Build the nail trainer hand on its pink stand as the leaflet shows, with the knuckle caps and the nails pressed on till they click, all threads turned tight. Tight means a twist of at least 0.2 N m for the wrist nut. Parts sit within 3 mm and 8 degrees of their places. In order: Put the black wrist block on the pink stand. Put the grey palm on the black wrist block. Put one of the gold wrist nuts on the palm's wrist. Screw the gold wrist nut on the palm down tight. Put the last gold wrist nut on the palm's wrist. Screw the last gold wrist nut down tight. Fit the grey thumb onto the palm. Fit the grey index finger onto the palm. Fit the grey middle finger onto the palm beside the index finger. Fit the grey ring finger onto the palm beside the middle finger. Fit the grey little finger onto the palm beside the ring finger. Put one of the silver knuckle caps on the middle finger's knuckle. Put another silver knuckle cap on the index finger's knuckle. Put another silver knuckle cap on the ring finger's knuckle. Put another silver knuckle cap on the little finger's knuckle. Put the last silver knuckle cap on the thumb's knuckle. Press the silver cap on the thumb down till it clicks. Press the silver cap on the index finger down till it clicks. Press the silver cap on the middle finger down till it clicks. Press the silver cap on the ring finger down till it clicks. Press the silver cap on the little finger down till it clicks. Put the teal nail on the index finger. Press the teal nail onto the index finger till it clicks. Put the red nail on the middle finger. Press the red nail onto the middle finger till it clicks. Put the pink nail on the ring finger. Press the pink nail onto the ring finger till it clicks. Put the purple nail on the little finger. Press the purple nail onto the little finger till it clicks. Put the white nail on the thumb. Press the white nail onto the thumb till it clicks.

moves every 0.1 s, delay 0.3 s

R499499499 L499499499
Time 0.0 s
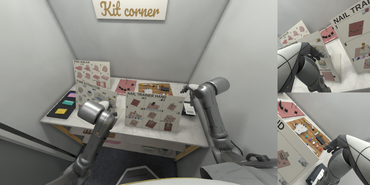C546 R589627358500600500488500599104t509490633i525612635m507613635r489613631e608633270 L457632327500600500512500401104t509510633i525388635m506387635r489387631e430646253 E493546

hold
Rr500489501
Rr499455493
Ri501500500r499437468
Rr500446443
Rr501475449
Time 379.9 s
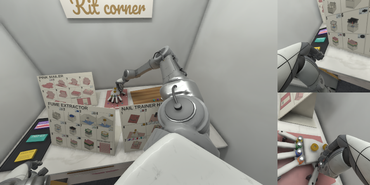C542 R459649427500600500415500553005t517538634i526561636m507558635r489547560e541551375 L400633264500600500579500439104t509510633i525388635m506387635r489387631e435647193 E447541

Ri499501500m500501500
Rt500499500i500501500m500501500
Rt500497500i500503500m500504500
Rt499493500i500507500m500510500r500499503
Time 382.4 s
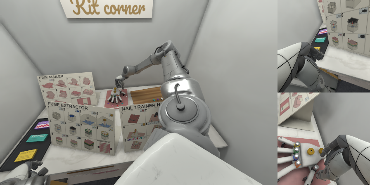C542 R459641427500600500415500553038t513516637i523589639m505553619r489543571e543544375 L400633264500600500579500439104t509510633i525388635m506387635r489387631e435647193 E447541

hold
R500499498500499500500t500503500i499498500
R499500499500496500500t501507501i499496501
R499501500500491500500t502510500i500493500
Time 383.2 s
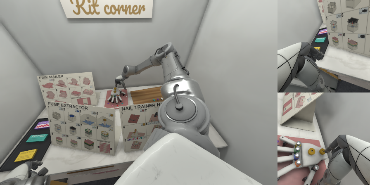C542 R459642427500600500412500548063t510497634i516605636m507547581r489543571e544548375 L400633264500600500579500439104t509510633i525388635m506387635r489387631e435647193 E447541

R500500498500491500500
Rt500508500i500493500m500500498r500500499
Rt500501500i500498500m500499500r500501500
Rt500501500i500499500r500500501
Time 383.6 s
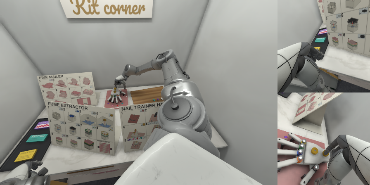C542 R458643427500600500404500528049t511506634i516595635m507547581r489543571e545556375 L400633264500600500579500439104t509510633i525388635m506387635r489387631e435647193 E447541

Rt500502500i500498500m500500501r500500501
Rt501504500i500495500
Ri500495500
Rt501503500i500495500
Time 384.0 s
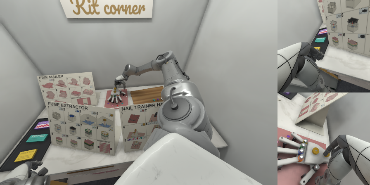C542 R459643427500600500403500525043t512510634i516592635m507547580r489544571e545557375 L400633264500600500579500439104t509510633i525388635m506387635r489387631e435647193 E447541

Rt501503500i500496500
hold
hold
Rt500502500i500499500
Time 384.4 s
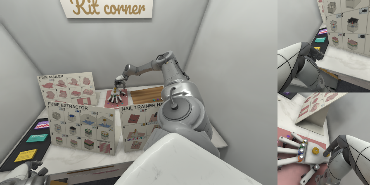C542 R459643427500600500403500525037t513514634i516587635m507547580r489543572e545557375 L400633264500600500579500439104t509510633i525388635m506387635r489387631e435647193 E447541

hold
Rt500498500i500499500
Rt500503500i500494500m500500498r500500498
Rt500500501i500499500m499500500r500500499
Rt501504500i500497500
Rt501506500i500495500m500500501r500500501
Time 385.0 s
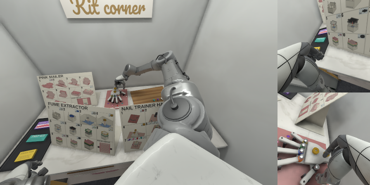C542 R459643427500600500403500525033t513516634i516583635m507547580r489543572e545557375 L400633264500600500579500439104t509510633i525388635m506387635r489387631e435647193 E447541

Rt502509500i500491500
Rt502510500i500489500
Rt502510500i500493500
Rt502509500i500495500
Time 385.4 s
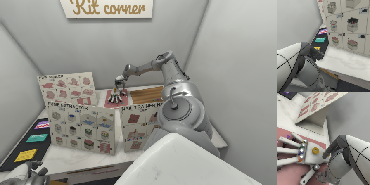C542 R459643427500600500403500525025t514521634i517578635m507547580r489543571e545557375 L400633264500600500579500439104t509510633i525388635m506387635r489387631e435647193 E447541

Rt500503500i500496500
Rt500502500i500497500
Rt500501499i500496499
Rt500507499i501493498m500500498r500500498
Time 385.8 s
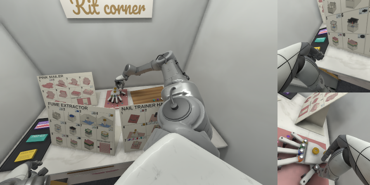C542 R459643427500600500403500525009t516533634i517569636m507547580r489543571e545557375 L400633264500600500579500439104t509510633i525388635m506387635r489387631e435647193 E447541

Rt500501500i500497500m499500500r499500500
Rt500502501i500498501m500500501r500500501
Rt500501501i500499501m500500501r500500501
Rt500503500i500496500
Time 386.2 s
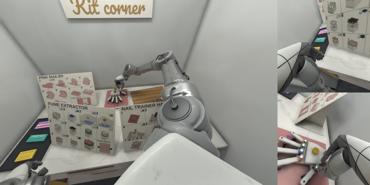C542 R459643427500600500403500525003t516536633i517563634m507547579r489543571e545557375 L400633264500600500579500439104t509510633i525388635m506387635r489387631e435647193 E447541

Rt501505500i501495500
Rt501505500i501495500
Ri501495500
Rt501504500
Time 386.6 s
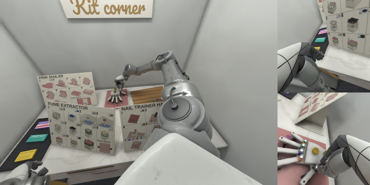C542 R459643427500600500403500525000t516538634i517561636m507547580r489543572e545557375 L400633264500600500579500439104t509510633i525388635m506387635r489387631e435647193 E447541

Rt501504500
Rt500502499i500497499
Rt501507497i501491497m500500498r500500498
Rt501505498i501494498m500500496r500500497
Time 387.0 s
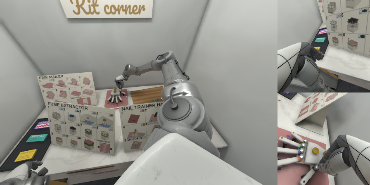C542 R459643427500600500403500525000t517542635i518556636m507547580r489543571e545557375 L400633264500600500579500439104t509510633i525388635m506387635r489387631e435647193 E447541

R500499499r500500497
R500503499m500500497r500500497
R500508498t500505499m500500497r500501497
R500510498t501504499
R500509499
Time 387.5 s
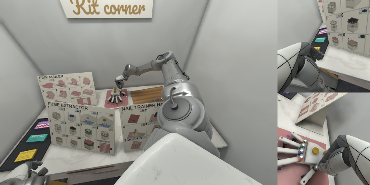C542 R459643427500600500403500525000t517543634i518555636m507547577r489544569e545557375 L400633264500600500579500439104t509510633i525388635m506387635r489387631e435647193 E447541

R500507499
R500506498t501506498i501494498
R501507498t502511496i501489496m500500499r500500499
R501507499t501514496i502487495m500500497r500501497
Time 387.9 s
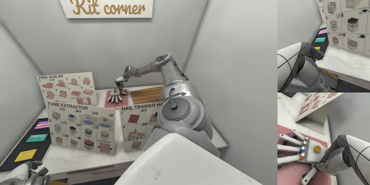C542 R458647427500600500403500525000t517543634i518555635m507547574r489544566e544560375 L400633264500600500579500439104t509510633i525388635m506387635r489387631e435647193 E447541

Rt501514495i502487495
Rt501514495m500500497r500501497
Rt501514495m500501497r500501497
Rt501514495
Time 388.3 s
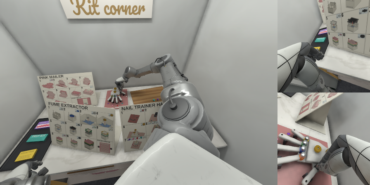C541 R458648428499600500403499525000t517542634i518554635m507547573r489545565e543561375 L400633264500600500579500439104t509510633i525388635m506387635r489387631e434647193 E447541

R501505498t501514495m500501498
R501499498t501514495
R500492496t501514495
R497491485t501514495
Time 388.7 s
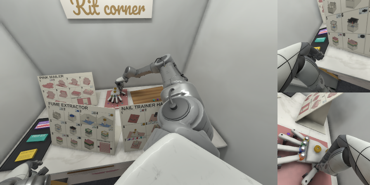C541 R458648428499600500403499525000t517542634i518553635m507548569r489546561e543561376 L400633265500600500579500439104t509510633i525388635m506387635r489387631e434647194 E447541

R493492472t501513495
R491495464t501513495
R491497466t501513495
R494503478t501513496
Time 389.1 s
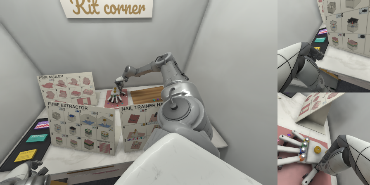C542 R458646425500600500403500525000t517543634i518554635m507549568r489546560e545558374 L400633264500600500579500439104t509510633i525388635m506387635r489387631e435647192 E447541

R498507492t501513496
R500509498t501513496
R501507499t501513495
R501506498t501514495
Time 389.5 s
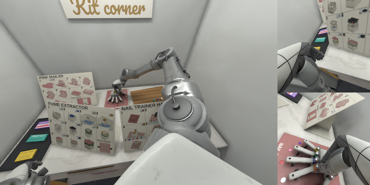C542 R454646413500600500403500525000t517543634i518554635m507549568r489546560e546552375 L400633264500600500579500439104t509510633i525388635m506387635r489387631e435647193 E447541

R501507499t501511496i502490496
Rt500508498i501493498m500500501r500500501
Rt501508498m500499503r500499502
Rt501508498m500499504r500499503
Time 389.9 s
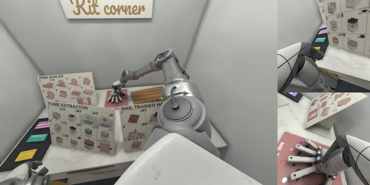C541 R454648413499600500403499525000t517543634i518554635m507549568r489546560e545554375 L400633264500600500579500439104t509510633i525388635m506387635r489387631e434647193 E447541

Rt501508498r500499503
R501505499m500500502
R501499499
R499493498
